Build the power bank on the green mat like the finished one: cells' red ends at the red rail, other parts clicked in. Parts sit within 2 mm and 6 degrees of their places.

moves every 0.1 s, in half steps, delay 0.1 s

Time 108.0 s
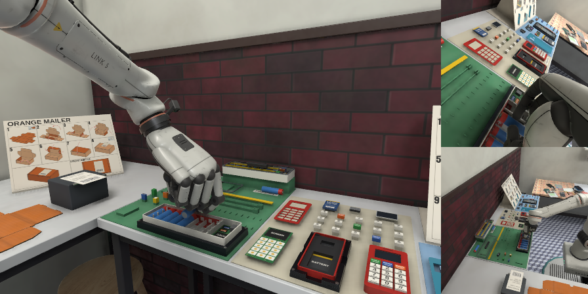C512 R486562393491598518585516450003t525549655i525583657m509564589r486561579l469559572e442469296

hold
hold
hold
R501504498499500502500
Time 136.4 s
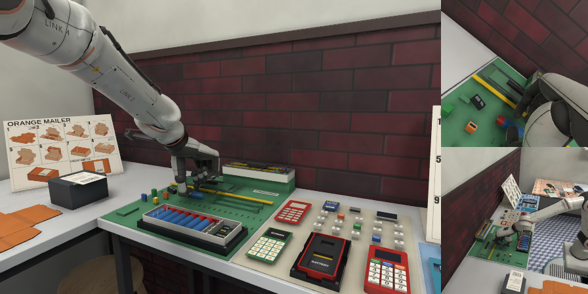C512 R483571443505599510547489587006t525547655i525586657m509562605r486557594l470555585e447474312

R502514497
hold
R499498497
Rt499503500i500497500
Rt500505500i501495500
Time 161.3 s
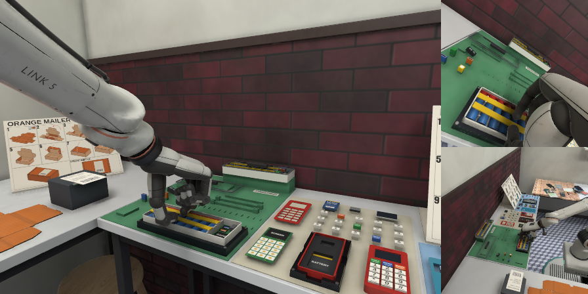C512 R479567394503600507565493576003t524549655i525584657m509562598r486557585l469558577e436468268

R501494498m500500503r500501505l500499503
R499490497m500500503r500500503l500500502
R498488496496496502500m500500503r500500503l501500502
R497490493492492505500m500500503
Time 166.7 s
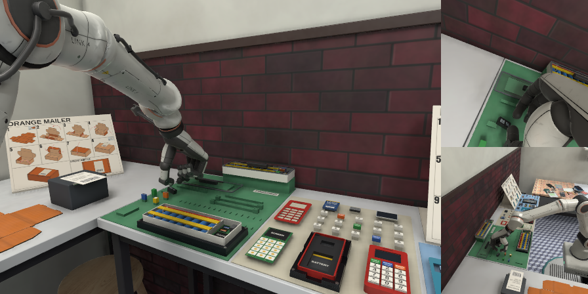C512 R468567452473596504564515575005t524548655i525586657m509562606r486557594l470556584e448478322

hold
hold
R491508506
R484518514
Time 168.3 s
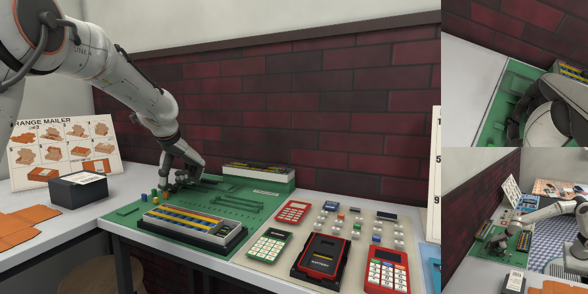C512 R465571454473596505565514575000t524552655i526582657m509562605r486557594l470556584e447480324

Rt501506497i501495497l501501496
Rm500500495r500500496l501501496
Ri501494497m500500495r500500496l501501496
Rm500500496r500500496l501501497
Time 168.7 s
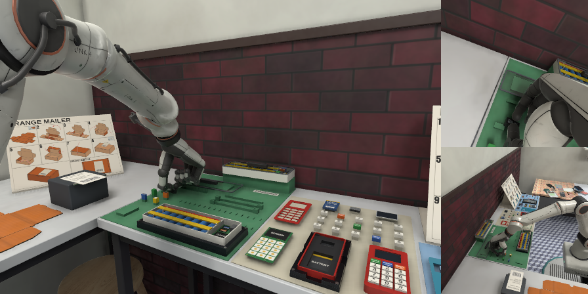C512 R465572454473596505565514575000t525551654i526581656m509562599r486557589l470557579e447480324

Rm500500496r500501496l500501497
Rm500500496r500501496l500501497
R501496498m500500496r500501496l500501497
R502482497m500501496r500501496l500501497
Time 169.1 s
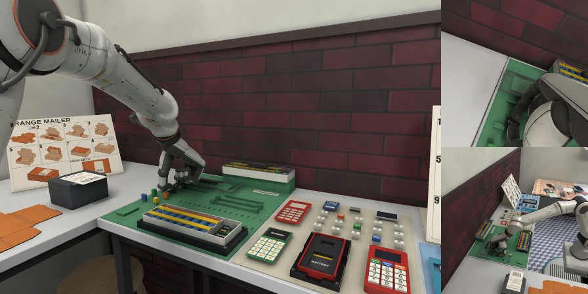C512 R465572454473596505565514575000t525551655i526581656m509562594r486558584l470558575e447480324

R504466490
R513452471499498497500m500502498r499502498
R525450447499498494500
R541464417498498492500
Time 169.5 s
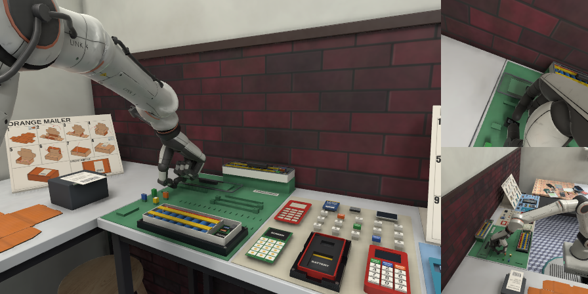C512 R467564450475597505564513575000t525551655i526581656m509564590r486560580l469559573e447476318

R553486394497496489500m500500499r500502499
R559496381497496489500
R561498378498496487500
R561498373497496486500
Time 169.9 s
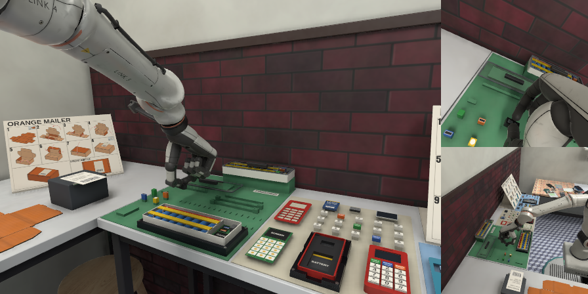C512 R479561428482598504564508577000t525551655i526581656m509564589r486561580l469559573e445469298

R561498373496496488500
R563498374496496488500
R563500374495498485500
R558500383495498485500
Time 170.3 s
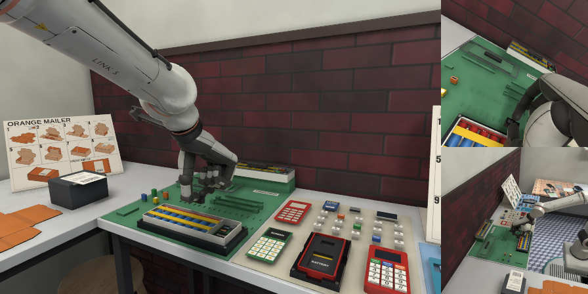C512 R493561400492600503562503578000t525551655i526581656m509564589r486561580l469559573e438467278

R547500400495498490500
R535506428495498492500
R524510454
R514510478
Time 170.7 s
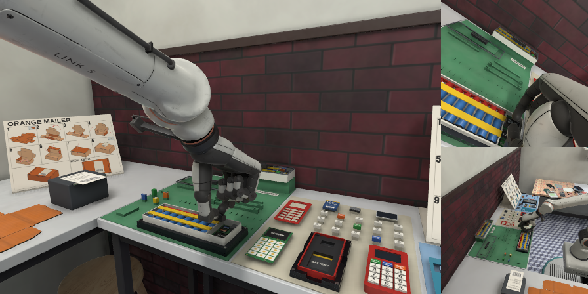C512 R502562383498600502561499579000t525551655i526581656m509564589r486561580l469559573e433468269

R504502493497500498500
hold
hold
R500502500504498505500
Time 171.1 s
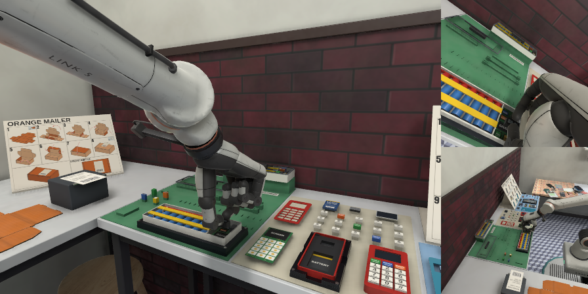C512 R503563380500600501561500579000t525551655i526581656m509564589r486561580l469559573e432468269

R500506500506498509500
R502512501506498509500
R502518501
R501518498
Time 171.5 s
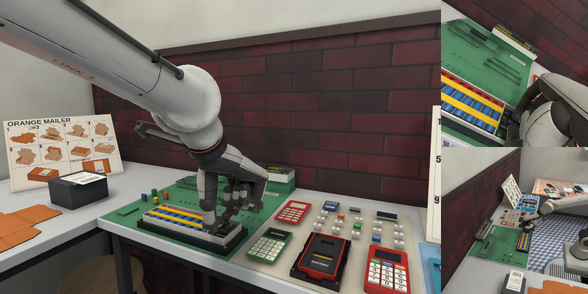C512 R503565380495600504560500580000t525551655i526581656m509564589r486561580l469559573e432468271

R499512497502500501500
R500508500
R500506500t501505498i501496498
Rt500502499i500499499
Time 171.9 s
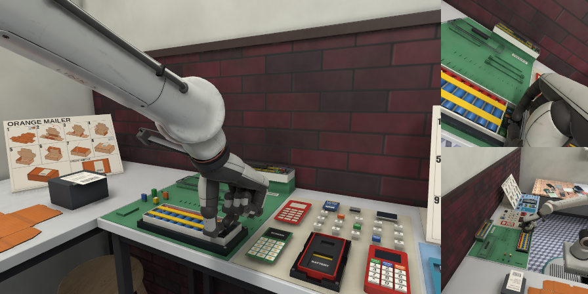C512 R503568380494600505560499580000t525551655i526581656m509564589r486561580l469559573e433468271

Rt500499500i500501500
Rt500498500i500502500
hold
Rt500499500m500498507r500500504l501498505
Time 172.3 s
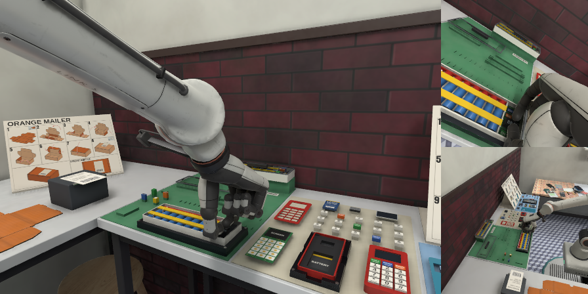C512 R503568380494600505560499580001t525551655i526582656m509564589r486561580l469559573e433468271

Rm500497510r500496508l500498504
R501498498m500498510r500498505l501497505
R504484493493498500500m499500508r500497506l501499506
R505470489487494502500t500503500i500498500m499501507r500499508l501499507
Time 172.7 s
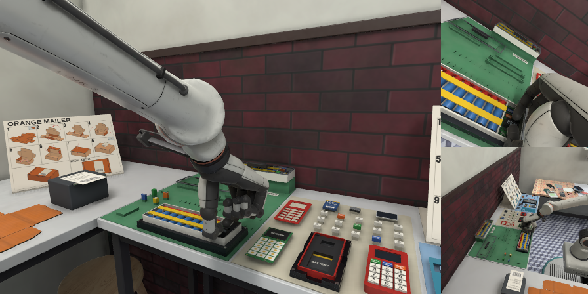C512 R503568380494600504559500580001t525549655i526583656m509561600r486558586l470556578e433468271

R507472485483490501500t500502499i500499499m500501504r500499506
R509482482480490502500t500504499i500497499m500501499r500501500l501500500
R506492487486494501500t500499500i499500500m500500501r500500501l500500501
Rt500501500i500498500m500500501r499500500l500501500
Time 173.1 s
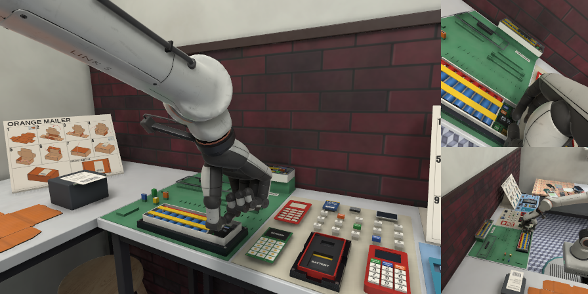C512 R504563377493600493555510583000t525552654i526582656m509562604r486557593l470555584e434468273

Rt500503499i500496499m500500497r500500497l500501497
Rt501505498i501495498m500500495r500500496l501501496
Rt500499501i500501501m500500502r500500502l501499502
Rt500500501i500499500m500500503r500500503l500499502
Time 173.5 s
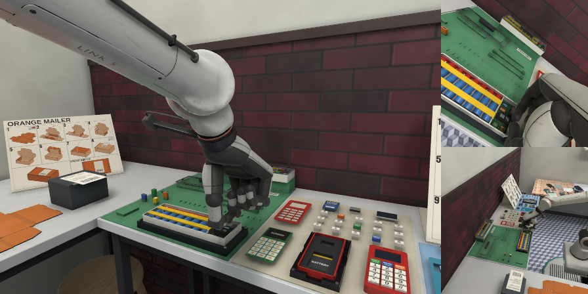C512 R504563376493599491554511583000t525555653i526578655m509561601r486557590l470556581e434468273

Rt499498502i499501502m500500503r500500503l500500503
R500500500i500500501m500501502l500500501
hold
hold
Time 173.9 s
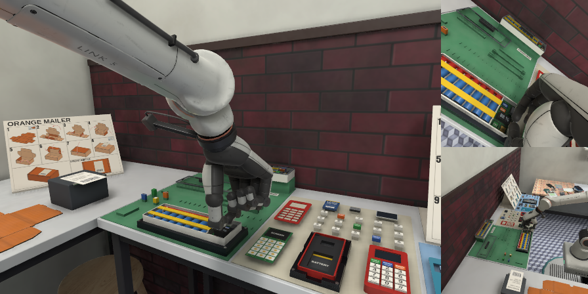C512 R504563376493599491554512583000t524553655i526580657m509562605r486557593l470556584e434468273

hold
R491498504
R483500508499498502500
R484508507
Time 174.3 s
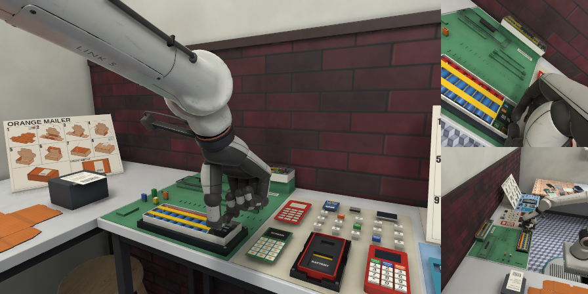C512 R503563377493599491554512583000t524553655i526580657m509562605r486557593l470555585e434468273

R492516505
R497518501
R499518497
R499518497
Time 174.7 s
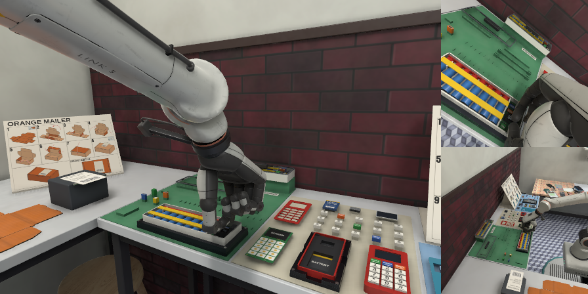C512 R501567378493599490553512584000t524553655i526580657m509562605r486557593l470555585e435467274

R500522496
R497528493
R496536491i499503503
R495540490
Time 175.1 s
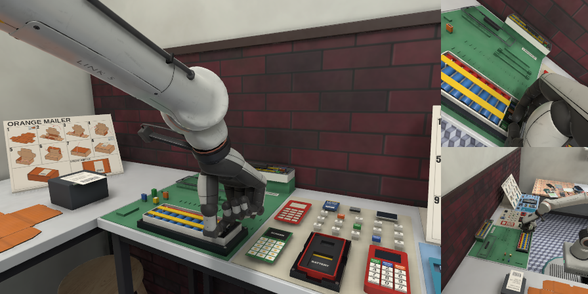C512 R502568378494599492553510584000t524554655i527576653m509562605r486557593l470555585e436467274

R494542487
R492542486i497506507
R493538489t500499501i497507508
R495518490i497508508
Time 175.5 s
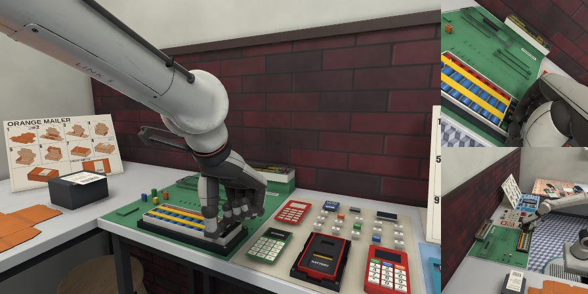C512 R502569378494600493553509584000t524554654i527576652m509562605r486557593l470555585e436467274

R495496492i497508509
R498484496i497508508
R501478498i498507505
R507480497
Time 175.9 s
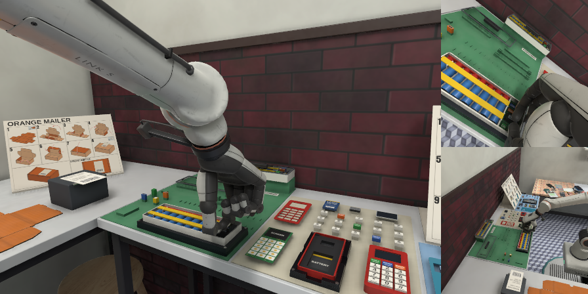C512 R501566378493599490553512584000t524554655i525584661m509562606r486557593l470555585e435468274

R511486493i500498498
R515490491i501496497
R513490490i501496497
Ri501497498
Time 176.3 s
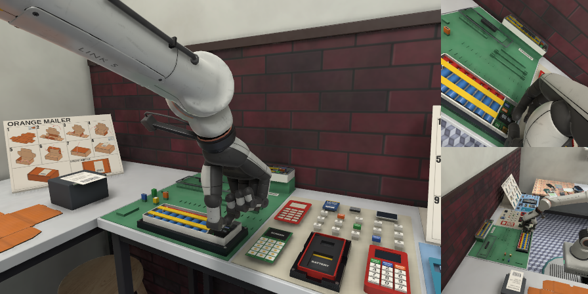C512 R504563376493599490553512584000t524553655i525582658m509562606r486557593l470555585e435468274

hold
Ri500499499
hold
R499498502t500498500i499502500
R493492512
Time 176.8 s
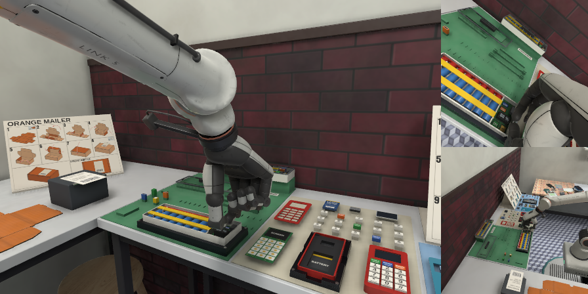C512 R504563376493599490553512584000t524553655i526581657m509562606r486557593l470555585e435467274

R483486527501502498500
R468490553504504498500
R450496577505504496500
R439500596505504496500
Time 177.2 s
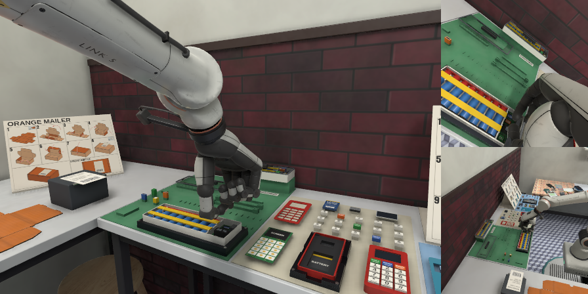C512 R497561387494599492555510583000t524551655i525582657m509562606r486557593l470555585e437467276

R432498606507504497500
R430500610507506497500
R429500611507506497500
R428500613507504497500
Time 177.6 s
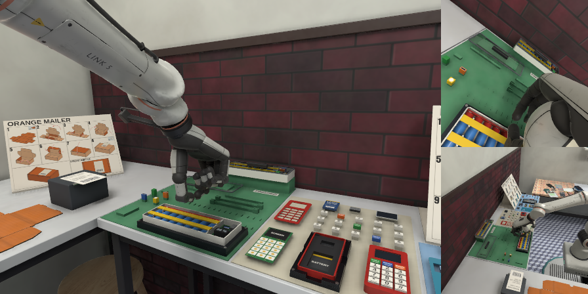C512 R483561411497600495559506580000t524551655i525582657m509562606r486557593l470555585e442468289

R430500610508504498500
R435500601508504498500
R445502586507504497500
R463510560507504497500
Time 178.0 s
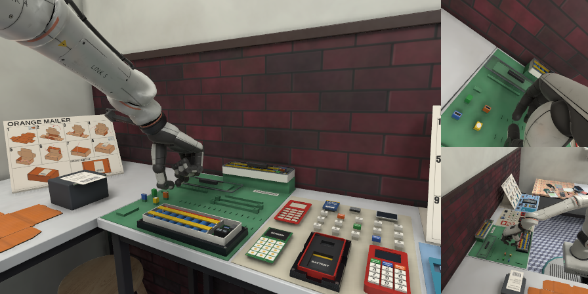C512 R469561434499600498562502578000t524551655i525582657m509562606r486557593l470555585e442471306

R478518536
R492514514
hold
hold
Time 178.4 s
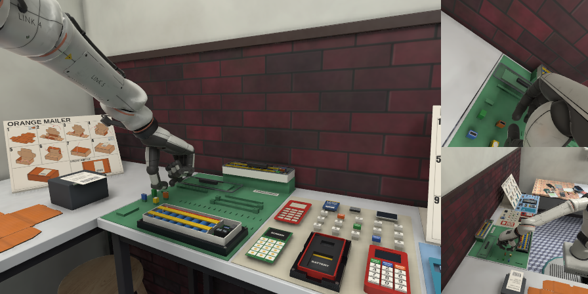C512 R466564439500600500563500578000t524551655i525582657m509562606r486557593l470555585e441473311

hold
hold
R502496497
hold
R502496497
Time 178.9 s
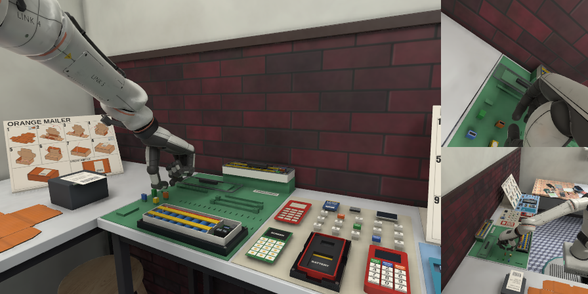C512 R466564439500600500563500578000t524551655i525582657m509562606r486557593l470555585e441473310

hold
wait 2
R490510505500498500500
R480522514502496501500
R484526511
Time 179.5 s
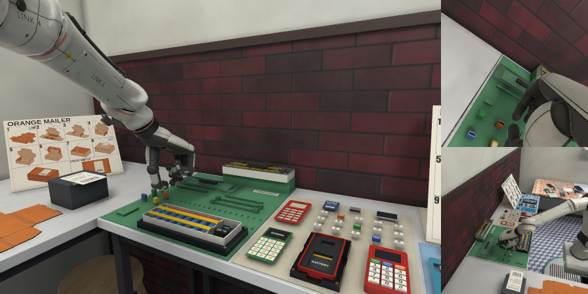C512 R464566440500600500562500579000t524551655i525582657m509562606r486557593l470555585e441473312

R493522503
R498514499
hold
hold
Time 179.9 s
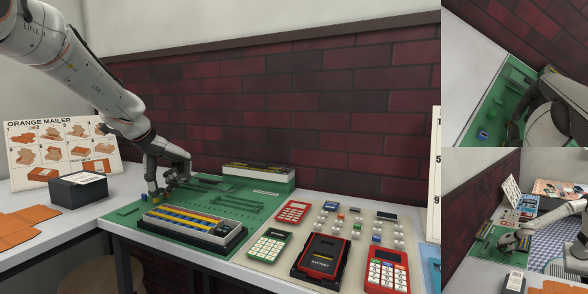C512 R463570441500600501561500579000t524551655i525582657m509562606r486557593l470555585e441474314

Rt500504500i500496500
Rt500506500i501494500
Ri501494500
Rt500500499i500498499
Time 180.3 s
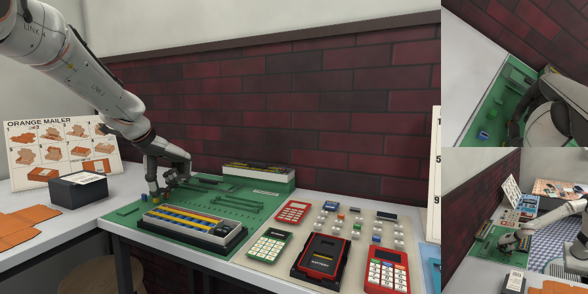C512 R463570441500600501561500579000t524555655i526579658m509562605r486557593l470555585e441474314

Rt501502498i501497497m500500499l501500499
Rt501503498i501496497m500500496r500501497l501501497
Rt501504498m500499495r500500496l501500496
Rt501505498i501495498m500500495r500500496l501500496
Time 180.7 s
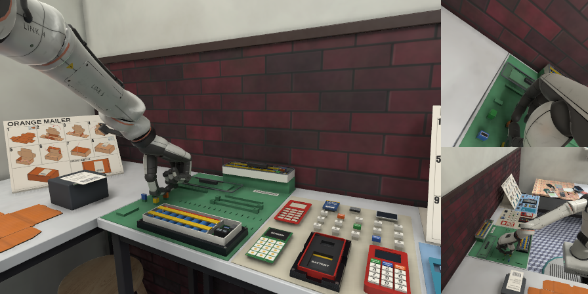C512 R463570441500600501561500579000t524555655i526578657m509562602r486558591l470556582e441474314

Rt501506497i501495497m500500495r500500496l501501496
Ri501494497m500500496r500500496
Rm500500496r500501496l500501497
R502496497m500500496r499501496l500501497
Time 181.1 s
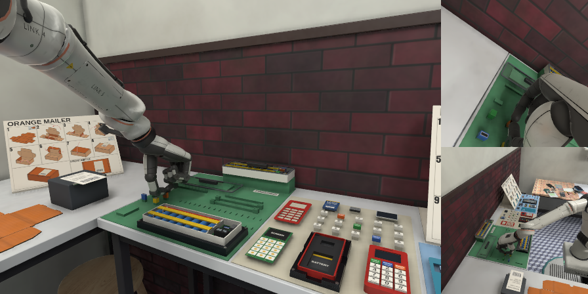C512 R463570441500600501561500579000t524555655i527578657m509562597r486557586l470557578e441474314

R502482497m500500496r499501496l500501497
R505466491m500500496r499501496l500501497
R520456472
R536456449m500501497r500502498l500501498
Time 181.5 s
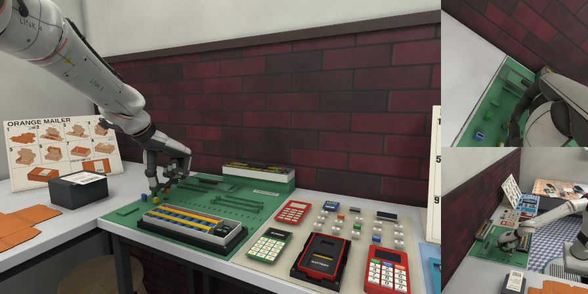C512 R465564439500600501561499579000t524555655i527578657m509562591r486559581l469559573e441472310

R557470422499502502500
R572488401
R580498389500502500500m500501500r499502499
R582498386
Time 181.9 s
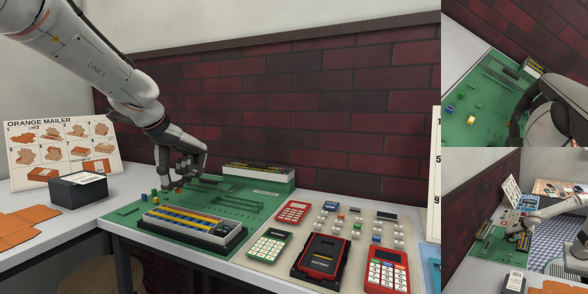C512 R479561419499600501562499578000t524555655i527578657m509563589r486560580l469559572e442468292

R583498384498504499500
R583500384
R578500393
R569500406
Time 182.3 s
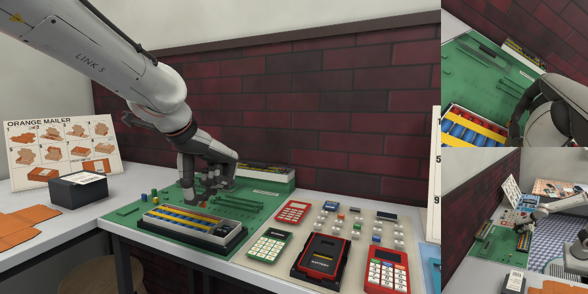C512 R496561395499600502563499577000t524555655i527578657m509564589r485561579l469559572e438467276

R549506432497502498500
R531510458
R514508481
hold
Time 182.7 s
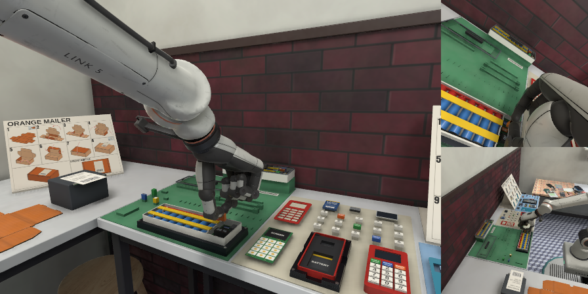C512 R504562385500600501564499577000t524555655i527578657m509564589r485561579l469559572e435468272

hold
hold
hold
R500500500
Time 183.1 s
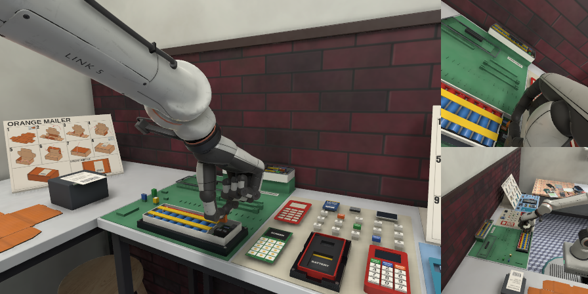C512 R504562385500600501564499577000t524555655i527578657m509564589r485561579l469559572e435468272

R499500502
hold
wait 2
R501506498
R501512498501500503500
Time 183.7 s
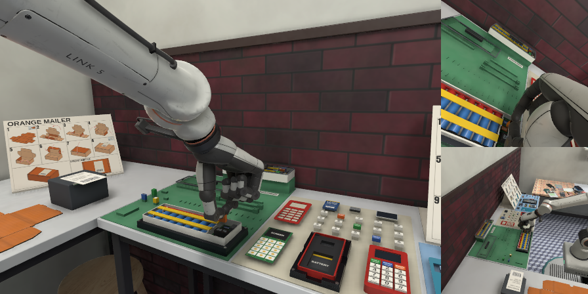C512 R504562385500600501564499577000t524555655i527578657m509564589r485561579l469559572e435468273

R501516498
R500518500
R498516499
R499510497t501505498i500496498
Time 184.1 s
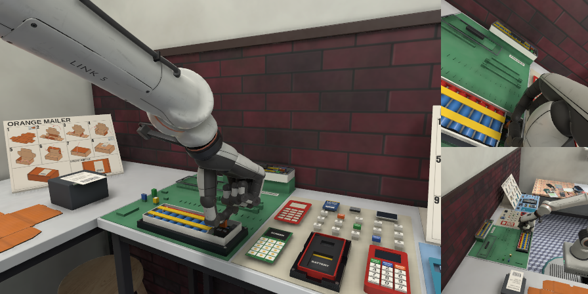C512 R504566385499600501564500577000t524555655i527578657m509564589r485561579l469559572e436467274

R501504498t500502499i500499499
Rt500499500i500501500
Rt500498500
Ri500502500
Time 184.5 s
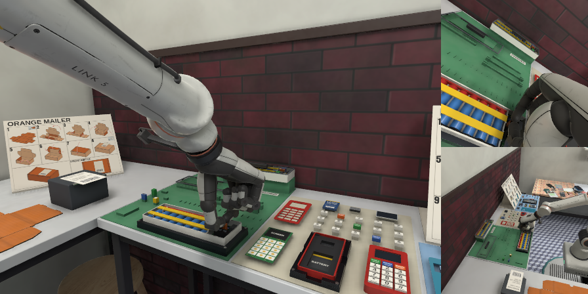C512 R504567385499600501564500577000t524554655i526578657m509564589r485561579l469559572e436467274

Rt500499500m500499506r500497504l501498504
Rm500499508r501496505l500498504
Rm500500508r500498509l501497508
Ri499500500m499500508r500499507l501499505
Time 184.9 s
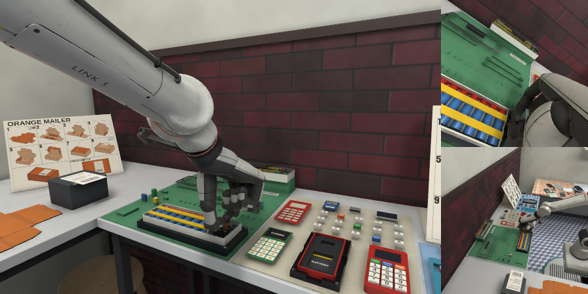C512 R504567385499600501564500577000t524553655i526580657m509563596r486558584l469557576e436467274

Rm499500503r500499505l501500504
Rm500500503r500500503l501500502
R499498497t500498500i500502500m500500503r500500503l500500502
R501484494500498500500t500497500i500503500m500499505r500500503l500500502
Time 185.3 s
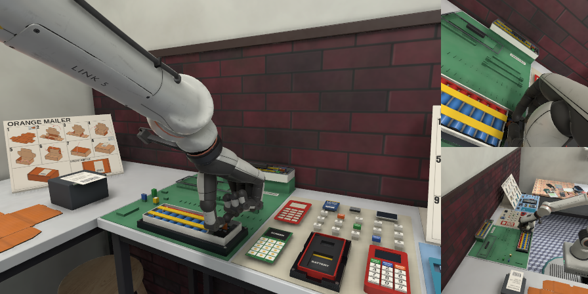C512 R504567385499600501564500577000t524553655i526581657m509562601r486557591l470556582e436467274

R503470488500492500500m500500503l500500502
R507472476497486501500
R509484470496482502500l501499501
R507494481499486502500
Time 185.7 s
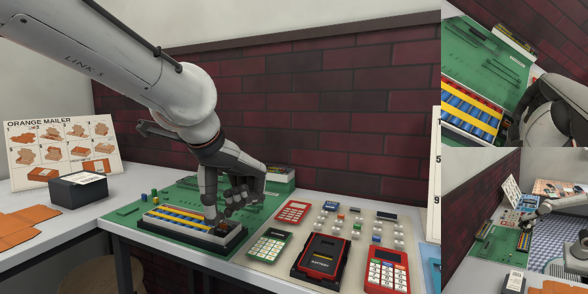C512 R504563382499600499558501582001t524550655i526584657m509562605r486557594l469556584e433468271

hold
R501500498
hold
R498498499
